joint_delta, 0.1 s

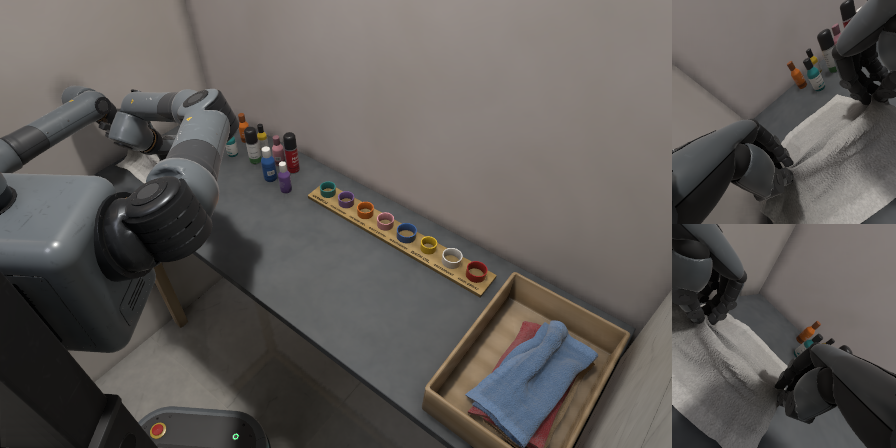R joints 86 17 -93 59 -122 73 -82, 632 41 59, 0 -2 -100, 88 -47 1, 0, tips 16 47 120, 25 60 124, 6 60 124, -13 54 121. L joints 51 35 -43 63 67 -53 -14, 731 175 58, -1 -1 -100, -78 62 0, 0, tips 17 -43 122, 25 -60 125, 6 -59 124, -13 -52 121. Torso joints 666. Base. Camera -389 -524 933, 69 9 -72, 9 -100 -4

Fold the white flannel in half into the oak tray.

R515517508522512514497500t507529482i498477489m500488494r500501500 L504513506527497480518499t506466479i498525489m500512494r500500500 B500500500
